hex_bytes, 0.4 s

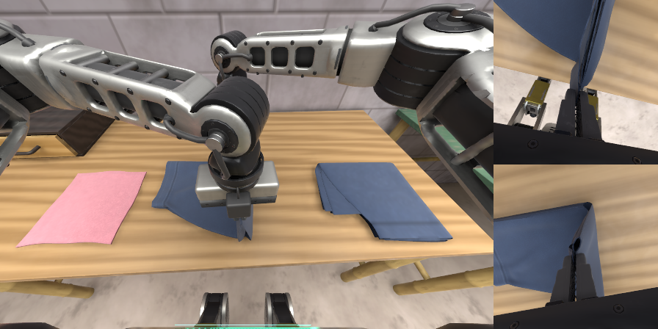R -31 300 371, 0 100 0, 100 0 7, 4. L -14 298 142, 0 100 0, 100 0 8, 4. Base. Head 0 48. Camera 1278, 0 74 67, 100 0 0

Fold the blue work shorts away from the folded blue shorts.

7F594A7FB7FB7FF89EFF57FA8AE8067FB8048B1FF58008008C5800800
